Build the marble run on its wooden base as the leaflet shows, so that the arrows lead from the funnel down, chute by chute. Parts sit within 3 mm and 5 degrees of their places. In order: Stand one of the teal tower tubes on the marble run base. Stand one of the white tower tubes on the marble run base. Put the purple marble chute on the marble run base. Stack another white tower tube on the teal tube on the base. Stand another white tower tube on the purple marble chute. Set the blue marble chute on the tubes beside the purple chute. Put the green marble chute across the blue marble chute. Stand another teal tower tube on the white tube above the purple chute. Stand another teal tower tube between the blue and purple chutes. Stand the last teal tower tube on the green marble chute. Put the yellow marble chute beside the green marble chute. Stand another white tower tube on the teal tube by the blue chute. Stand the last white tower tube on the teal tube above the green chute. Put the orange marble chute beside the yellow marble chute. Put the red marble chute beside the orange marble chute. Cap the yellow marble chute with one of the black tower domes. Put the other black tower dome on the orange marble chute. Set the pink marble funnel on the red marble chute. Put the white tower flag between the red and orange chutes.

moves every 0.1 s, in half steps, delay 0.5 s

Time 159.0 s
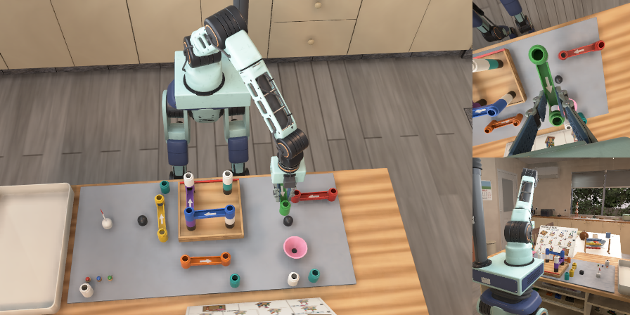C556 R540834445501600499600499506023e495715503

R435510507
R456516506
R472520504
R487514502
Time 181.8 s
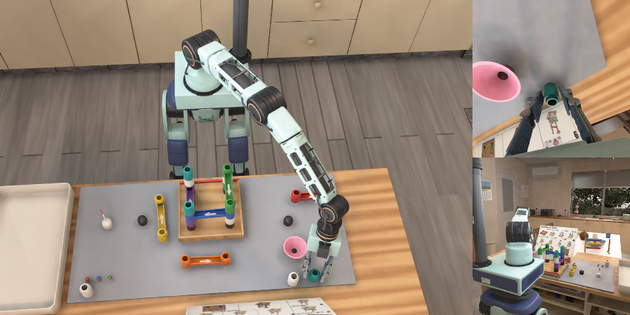C556 R569870393491594467597500475034e526770481

R501444510
R501422529
R498416548
R492418566e485394540
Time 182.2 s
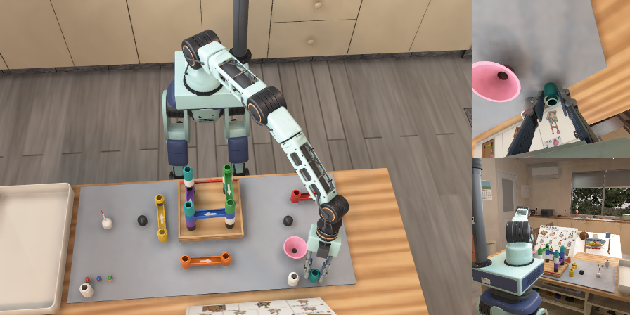C556 R569870393491594467597500475031e526770481

R485422578e478394547
R471428581
R461432579
R446438572
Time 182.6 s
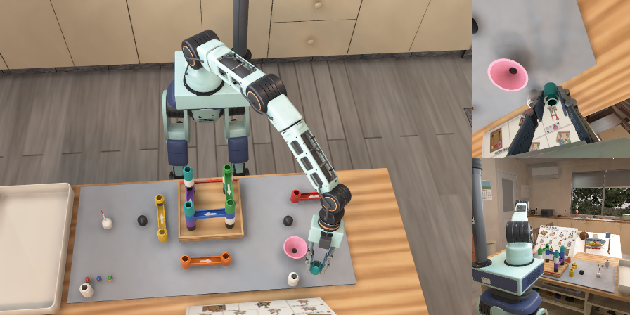C556 R569858397492594466597500475031e525760483

R432442564
R419448556
R410454548
R403460536
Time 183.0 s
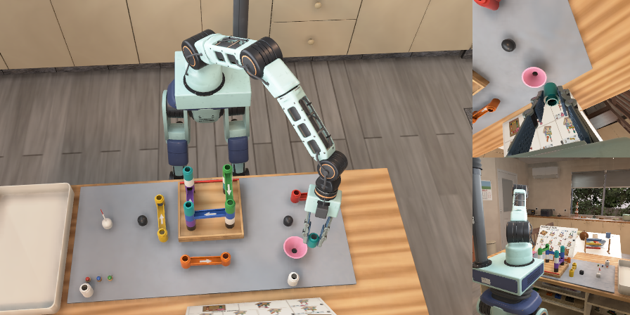C556 R564841414492594466597499476031e521736494

R398464529
R395470522
R392474518
R393480517
